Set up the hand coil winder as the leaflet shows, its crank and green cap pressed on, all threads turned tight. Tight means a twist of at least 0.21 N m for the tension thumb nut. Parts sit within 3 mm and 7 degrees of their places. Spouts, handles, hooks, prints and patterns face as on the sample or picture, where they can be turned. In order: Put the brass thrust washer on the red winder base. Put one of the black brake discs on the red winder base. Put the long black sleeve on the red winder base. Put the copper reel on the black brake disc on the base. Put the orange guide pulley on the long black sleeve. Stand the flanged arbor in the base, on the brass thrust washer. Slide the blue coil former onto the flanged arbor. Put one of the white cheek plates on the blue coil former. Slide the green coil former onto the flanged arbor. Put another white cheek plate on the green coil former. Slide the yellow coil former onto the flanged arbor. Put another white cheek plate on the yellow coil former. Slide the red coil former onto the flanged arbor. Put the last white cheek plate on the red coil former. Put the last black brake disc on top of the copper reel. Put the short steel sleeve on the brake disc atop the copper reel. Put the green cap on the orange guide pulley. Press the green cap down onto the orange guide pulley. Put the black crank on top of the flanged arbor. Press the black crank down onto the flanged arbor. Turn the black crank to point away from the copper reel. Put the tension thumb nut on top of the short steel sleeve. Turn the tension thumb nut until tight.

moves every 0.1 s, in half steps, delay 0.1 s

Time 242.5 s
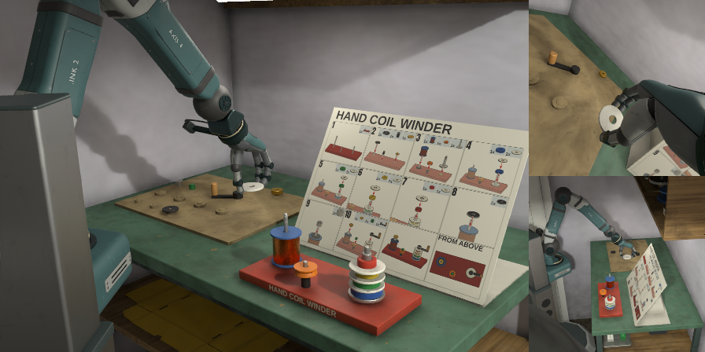C516 R493599564501600502568498573051t515513625i524579625m506579625e433487493

R568480414498524501500
R565480411498524501500
R564480409499524498500
R561480405499526498500
R556480403500526500500
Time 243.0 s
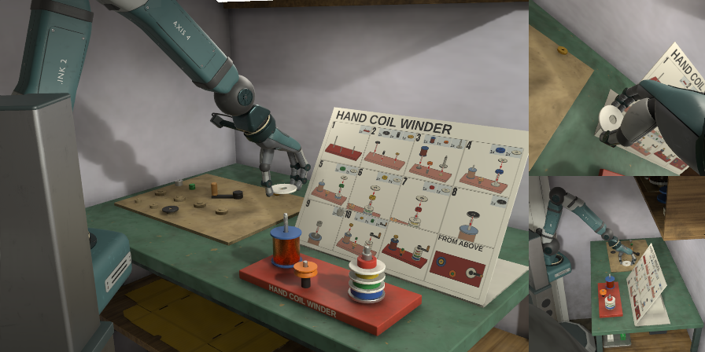C516 R510594541501600501583498556051t515513625i524579625m506579625e432485485

R553480402498526501500
R553480400498526501500
R550480399499524498500
R546480398499524498500
R543480397500526500500
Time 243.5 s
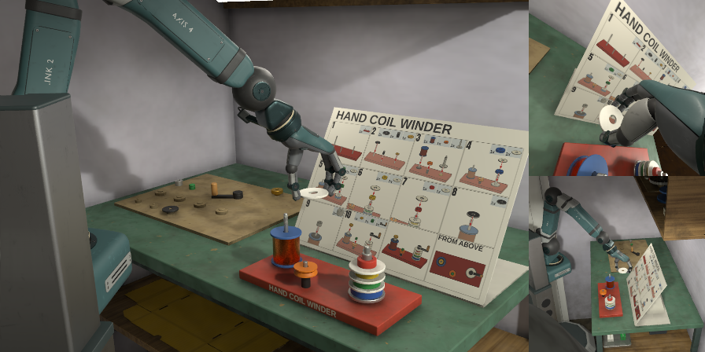C516 R524588516501600501594498534051t515513625i524579625m506579625e431484478

R543480397500526500500
R541480395498524501500
R538480394497524499500
R534480394499524498500
R532482394499524498500
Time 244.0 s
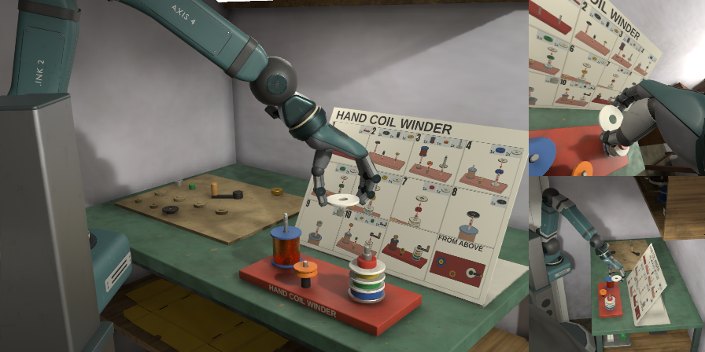C516 R534583489501600501599499511051t515513625i524579625m506579625e431484474

R527492406498520501500
R522506421498516501500
R514520449500510500500
R507524472499506498500t502518497
R502516489
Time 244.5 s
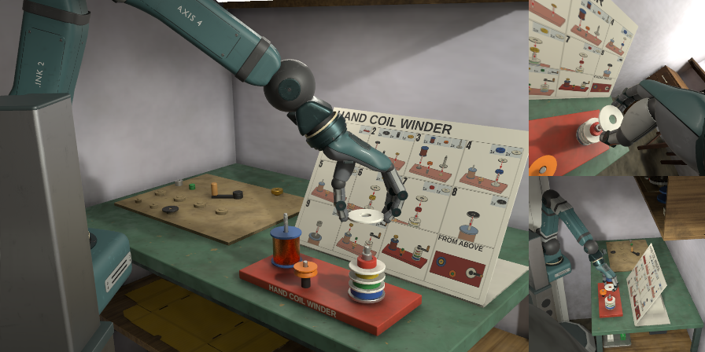C516 R540584470501600500600499495051t515513624i524579625m506579625e435485471

R501506496
hold
R499500498
hold
hold
R500522500
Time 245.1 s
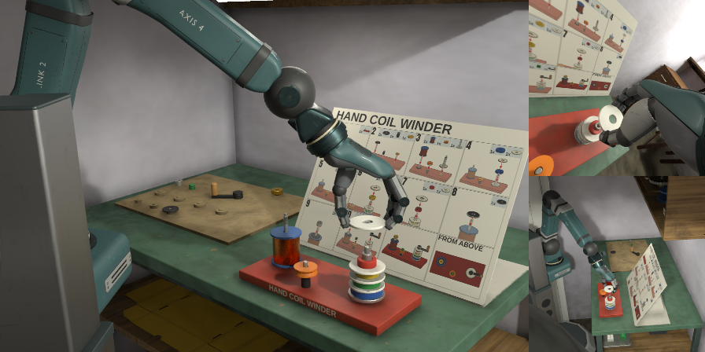C516 R540585469502600500600498495051t516513624i524579625m506579625e436485470

R500544500
R502552499
R502548499
R500538500
R500524500
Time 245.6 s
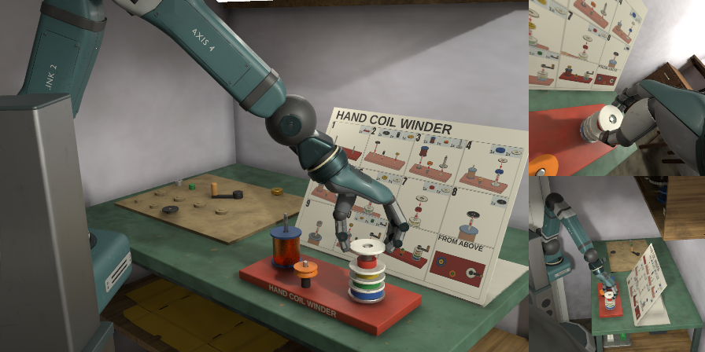C516 R540597469502600500600498495051t516513624i524579625m506579625e443487470

hold
R498502501
Rt500518498
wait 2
R500504500
R500508500t500514498i499494499m500493498
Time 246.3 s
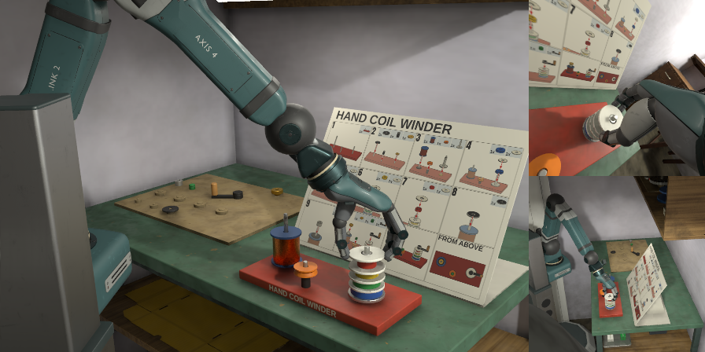C516 R540599469502600500600498495051t516513624i524579625m506579625e445488470

R500508500t500505500i500498500m500498500
Rt500499500i500501500m500501500
Rt500497500i500503500m500503500
Rt500495500i500505500m500505500
Rt500493500i500508500m500509500
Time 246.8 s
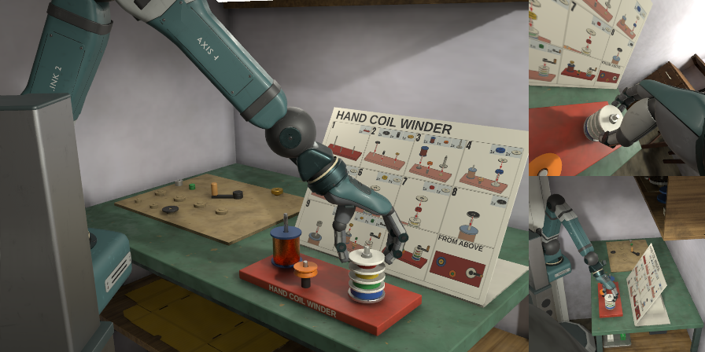C516 R540600469502600500600498495055t516511625i524581625m506581626e446488470

Rt500495500i500506500m500506500
Rt500498500
hold
hold
R500482500
R501462502
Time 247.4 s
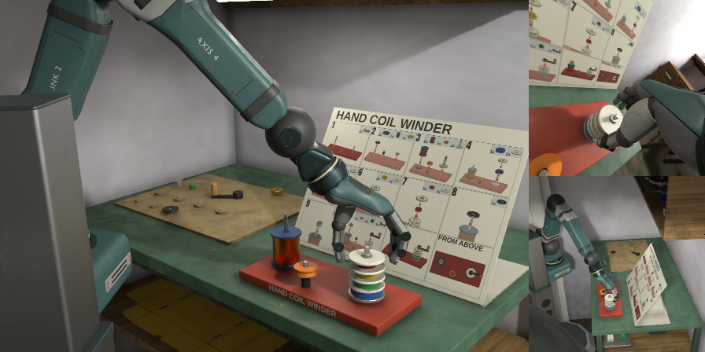C516 R540600469502600500600498495068t515505625i524588625m507588626e445488470

R499448504500498500500
R496444514500496500500t500505500i500495500m500495500
R492460539501492502500
R486478566501486502500i500495500m500495500
R481496587500480500500t500504500i500495500m500495500
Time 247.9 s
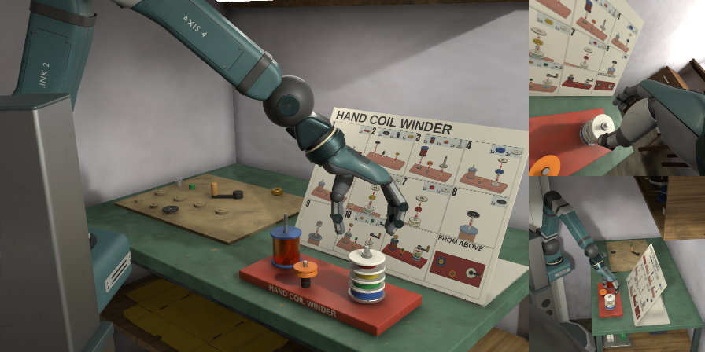C516 R539588473502600500600498498061t516509625i524584625m507584626e437485471

R474508599500476500500t499504500
R470512605500476500500t500502500i499499500m500498500
R467512608500474500500t500508499i499496500m500496499
R462514606500474500500t500502500i500498500m500498500
R457514605503476501500t499500500i501500500m500501500
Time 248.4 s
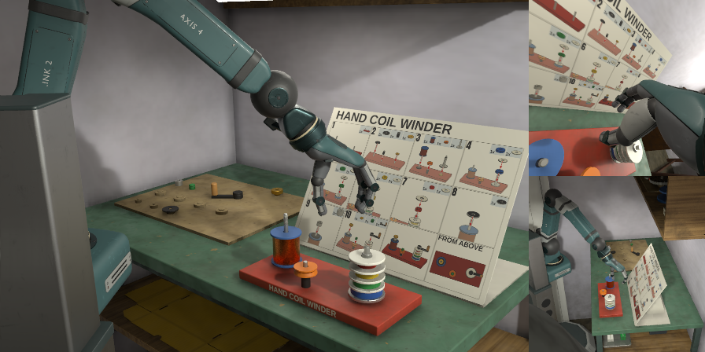C516 R532589498502600500598498520051t515514624i524580626m506579625e434484476

R453514605503476501500t500497500i500502500m500502500
R450514601500474500500
R445514601500474500500
R440514598503474501500
R435514596503474501500
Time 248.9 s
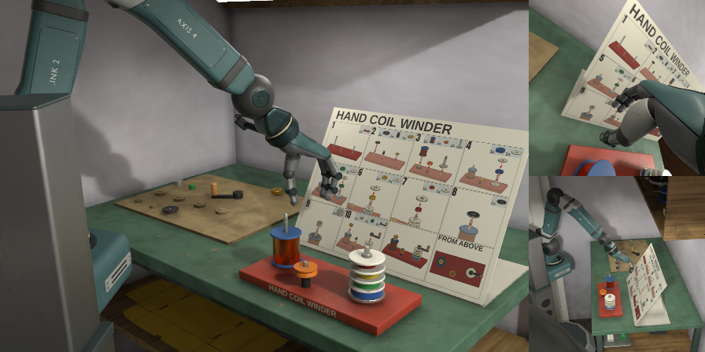C516 R520593525502600500590499543051t515514624i524580626m507580625e433484480

R432514593503474501500
R428514588501474502500
R425514584500474500500
R420514582502474499500
R417514579503474501500
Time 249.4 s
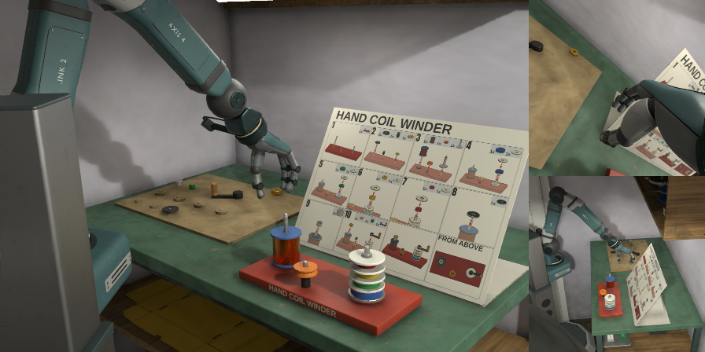C516 R502597548502600500577499564051t515513624i523580626m506580625e431485486

R414514576501474502500
R411512572501474502500
R407512567501474502500
R404514564502474499500
R400514561502472499500
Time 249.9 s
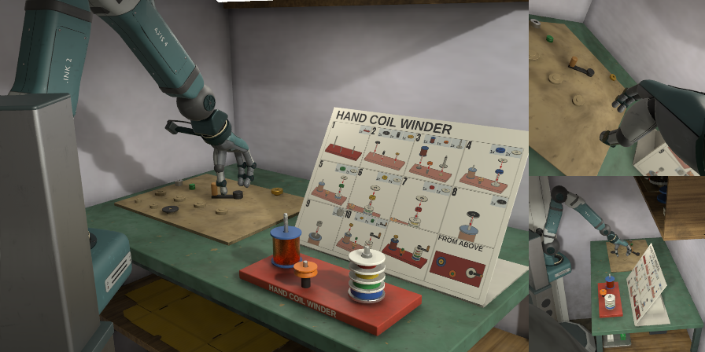C516 R477600568501600501557499582051t515513624i523580626m506580625e427485492

R398512555501474502500
R399512551501474502500
R400514547501474502500
R406522540501476502500
R419530534501480502500
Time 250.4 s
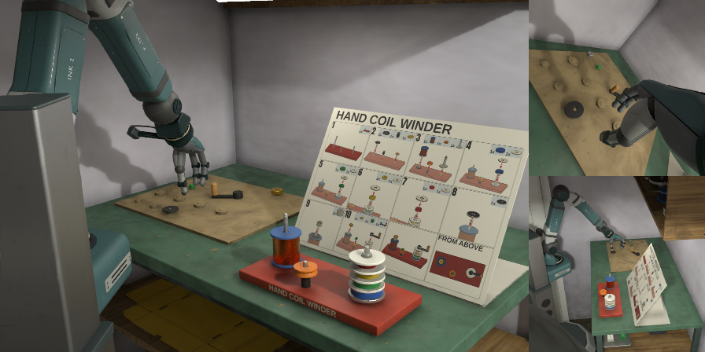C516 R454604581501600501537499593051t515513624i523580626m506580625e424486497

R446534522501488502500
R472532512
R489520504500498500500
hold
hold
